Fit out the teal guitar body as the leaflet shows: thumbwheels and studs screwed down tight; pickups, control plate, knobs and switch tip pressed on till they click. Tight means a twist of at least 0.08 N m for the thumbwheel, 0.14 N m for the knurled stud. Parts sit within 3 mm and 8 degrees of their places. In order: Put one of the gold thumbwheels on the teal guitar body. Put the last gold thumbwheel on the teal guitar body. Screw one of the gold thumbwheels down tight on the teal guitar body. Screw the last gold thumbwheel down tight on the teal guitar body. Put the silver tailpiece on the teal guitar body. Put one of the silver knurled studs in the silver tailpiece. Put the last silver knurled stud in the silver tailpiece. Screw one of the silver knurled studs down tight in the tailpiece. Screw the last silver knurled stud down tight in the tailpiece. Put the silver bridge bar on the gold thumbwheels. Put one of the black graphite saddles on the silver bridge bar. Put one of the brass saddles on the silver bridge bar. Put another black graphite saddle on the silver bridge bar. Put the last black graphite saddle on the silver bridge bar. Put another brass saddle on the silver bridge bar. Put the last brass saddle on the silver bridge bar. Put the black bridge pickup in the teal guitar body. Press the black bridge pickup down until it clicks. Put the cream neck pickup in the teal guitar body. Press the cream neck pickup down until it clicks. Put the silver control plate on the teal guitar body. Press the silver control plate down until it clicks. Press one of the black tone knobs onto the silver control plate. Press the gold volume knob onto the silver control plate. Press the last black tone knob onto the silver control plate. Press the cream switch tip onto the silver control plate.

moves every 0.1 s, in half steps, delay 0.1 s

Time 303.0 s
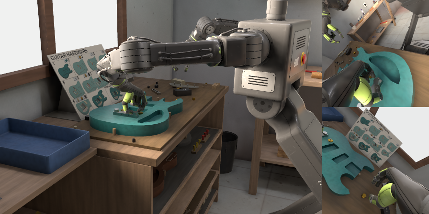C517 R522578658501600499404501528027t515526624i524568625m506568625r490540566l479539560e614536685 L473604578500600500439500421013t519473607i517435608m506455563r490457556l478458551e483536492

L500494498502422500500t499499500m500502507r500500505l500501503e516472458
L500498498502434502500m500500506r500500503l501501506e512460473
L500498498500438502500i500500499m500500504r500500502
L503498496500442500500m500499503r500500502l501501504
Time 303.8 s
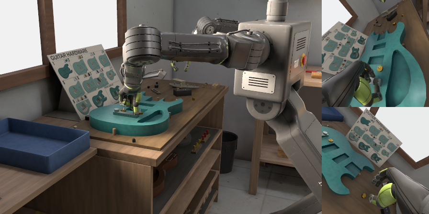C517 R522578658500600499404501528027t515526624i524568625m506568625r490540566l479539560e614536685 L473604577500600500532500405011t518472607i517434608m506456574r490459564l479461559e487531482

L500508498
Lr500501501
hold
L502498500
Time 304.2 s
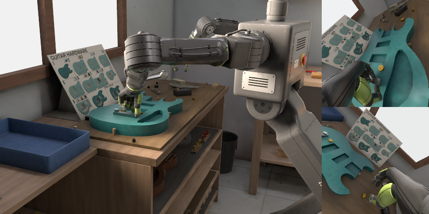C517 R522578658500600499404501528027t515526624i524568625m506568625r490540566l479539560e613537685 L473606577500600501536501407011t518472607i517434607m506457574r490460566l479461559e487533482

Lt500499499i500501500
Lt500495499i501505500
Lt500495500
Li501505500
Lt500502500i499500500
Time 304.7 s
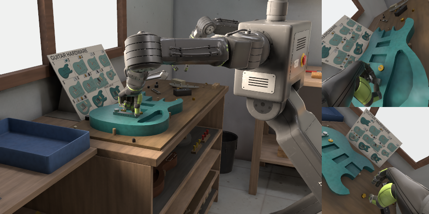C517 R522578658500600499404501528027t515526624i524568625m506568625r490540566l479539560e613537685 L473606577500600501536501407006t517469607i518438608m506457574r490460566l479461559e487533482

L502498500500512500500t501495497i501506497m500500499r500500499l500500499
L502500500500534500500t501488493i502512493m500500497r500500497l500500497
L502500500500548500500t502483492i504516491l501500497
L502498500500550500500t501485492m500500497r500500497
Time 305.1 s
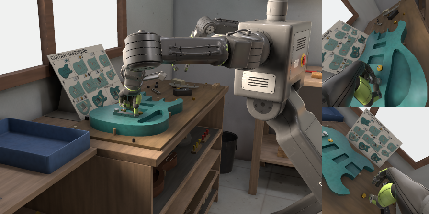C517 R522578658500600499404501528027t515526624i524568625m506568625r490540566l479539560e613537685 L473606577500600501516501401005t518468606i518439607m507457572r490460563l479461557e487532483

L502498502500538500500t501483492i503517491m500500497r500500497l501499498
L502498500500518500500t500486493i503515492m500500497l501500498
Lt500488494i503513493m500500497r500500497l500500498
Lt501486493i501515492m500500497r500499497l500500498
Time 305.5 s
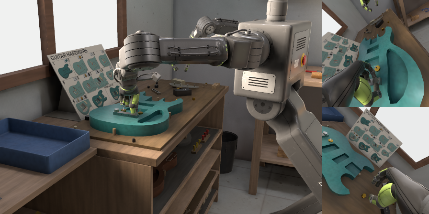C517 R521578658501600499404501528027t515526624i524568625m506568625r490540566l479539560e613537685 L473605577500600501499501400004t518468606i521439608m507457568r490460561l479461555e486532484

Lt501484491i500517490m500500497l500500498
L506498501500510500500m500500497r500499497l500499498
L506498501500526500500t501483491m500500497r500499498l500499498
L504500501500536500500i501517489m500499498
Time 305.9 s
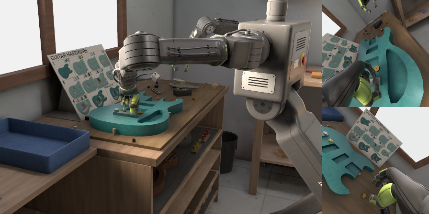C517 R522578658500600499404501528027t515526624i524568625m506568625r490540566l479539560e614537685 L473605578500600501491501400004t518468606i520439608m507456564r490459557l479460552e486534484

L504500501500538500500r500499499l500499499
L504500501500528500500
L504500501500514502500
Lm500499499r499499499
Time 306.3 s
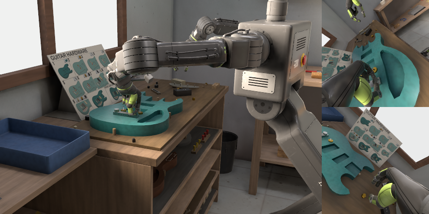C517 R522578658500600499404501528027t515526624i524568625m506568625r490540566l479539560e614537685 L473605578500600501472501404005t519468606i518439608m507456563r490458556l478459551e485536486

hold
hold
L504500499498510500500
L504500499498524500500e494502517
L504500501500534500500
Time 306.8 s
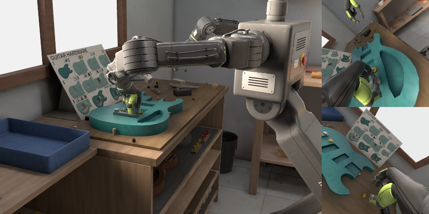C517 R522578658501600499404501528027t515526624i524568625m506568625r490540566l479539560e614536685 L473605578500600501466501406005t519468606i518439608m507455562r490458556l478459551e484536488

L506498501500538500500
L506498499500530500500
hold
hold
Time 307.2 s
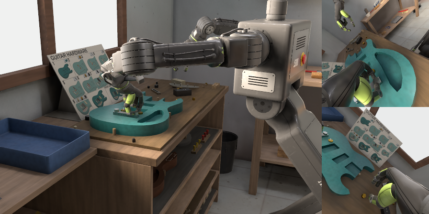C517 R521578658501600499404501528027t515526624i524568625m506568625r490540566l479539560e614536685 L473605578500600502447502415005t521468606i518439608m507455562r490458556l478459551e483538491

L506498499498504500500
L506500499498516500500
L506500499500530502500
L506500499500538502500
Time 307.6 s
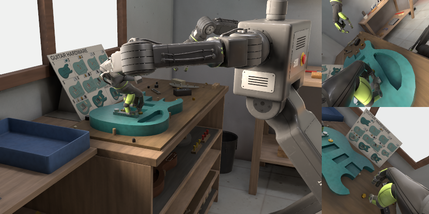C517 R522578658500600499404501528027t515526624i524568625m506568625r490540566l479539560e614536685 L473605578500600502440501420005t521468606i518439608m507455562r490458556l478459551e483539494

L506500497498536500500e492502533
L506500499498522500500t497483491r500499500
hold
L504500497500504500500
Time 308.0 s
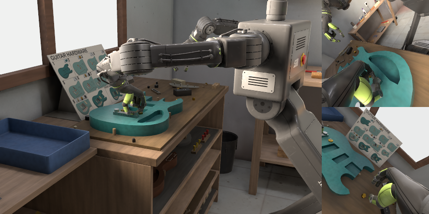C517 R522578658501600499404501528027t515526624i524568625m506568625r490540566l479539560e614536685 L473605578500600501426501433005t522468607i518439608m507455562r490457556l478459551e482539498

hold
hold
L504500499498516500500
L506500499498528500500t496484490
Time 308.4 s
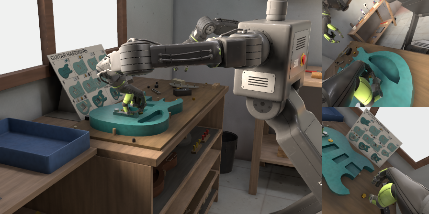C517 R522578658500600499404501528027t515526624i524568625m506568625r490540566l479539560e614536685 L473605578500600502424501435005t522468607i518439608m507455562r490457556l478459551e481539499

L506500499500522500500
hold
hold
L504500497498518502500
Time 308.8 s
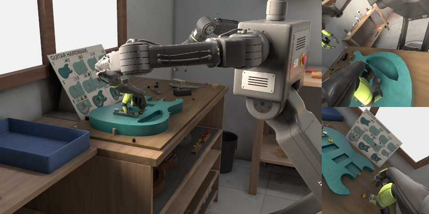C517 R522578658501600499404501528027t515526624i524568625m506568625r490540566l479539560e614536685 L474605578501600502417502444006t522468607i518440608m507455562r490457556l478459551e481540501

L504500497498530502500t495483490
L502498498500522500500
L502498500500510500500
hold
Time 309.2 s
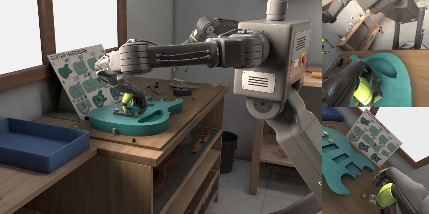C517 R522578658500600499404501528027t515526624i524568625m506568625r490540566l479539560e614536685 L474605578501600502410501457006t521468607i518439608m507455562r490457556l478459551e481541505

hold
L502498500500516502500
L502498500500528502500e496496532
L502498500500522500500
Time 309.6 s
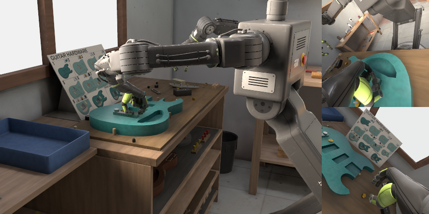C517 R522578658500600499404501528027t515526624i524568625m506568625r490540566l479539560e614536685 L474605578500600502407501464006t521468607i518439608m507455562r490457556l478459551e480540508

Lt494483490i504518488
hold
hold
L502498500500516500500
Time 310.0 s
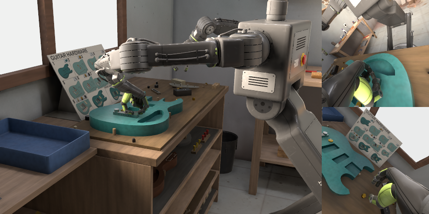C517 R522578658500600499404501528027t515526624i524568625m506568625r490540566l479539560e614536685 L474605578500600502405501469006t521468607i518439608m507455562r490457556l478459551e480540509

L502498502500528500500
L502498502500520500500
hold
L502498500
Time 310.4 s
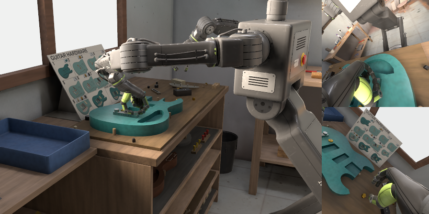C517 R522578658500600499404501528027t515526624i524568625m506568625r490540566l479539560e614536685 L474605578501600502402501481006t520468607i518439608m507455562r490457556l478459551e480541512

hold
Lt495487493i503514491
Lt498496498i501505498
Lt500501500i500499500
L502496498t500503500i500497500
Lt500505501i500495500
hold
Lt499502500i499497500m500500501
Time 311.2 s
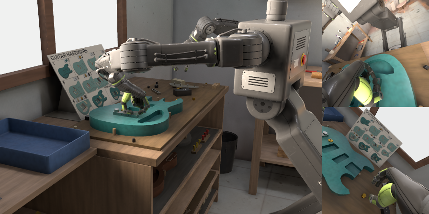C517 R522578658500600499404501528027t515526624i524568625m506568625r490540566l479539560e614536685 L474605578501600502402501482013t521473607i518435608m507455562r490457556l478459551e480541512

Lt498499499m500501505r500500503l501502503
Lm500501506r500502506l501502505
L500500498t498499499m500500506r501504505l500501504
Li500501500m500500506r500502505l500500502
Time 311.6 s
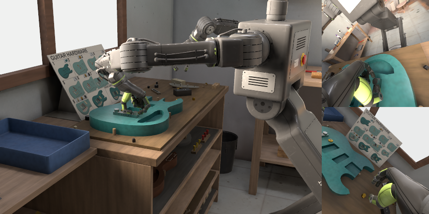C517 R522578658500600499404501528027t515526624i524568625m506568625r490540566l479539560e614536685 L474605578501600502402501482012t519472606i517434608m507456568r490459561l479461555e480541512

Lm500500505r500499503l500500502
Lt499500500m500501504r500499504
Lr500500502
Ll500500502
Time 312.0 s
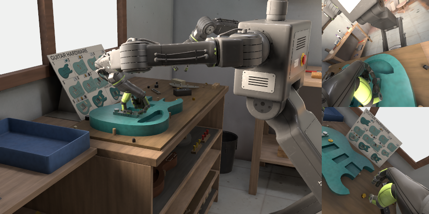C517 R522578658500600499404501528027t515526624i524568625m506568625r490540566l479539560e614536685 L474605578501600501402501482011t518472606i517435608m507456573r490459565l478461557e480541512

L502492498m500500501r500501501
L502482498
L500470498l501500501
L500460498
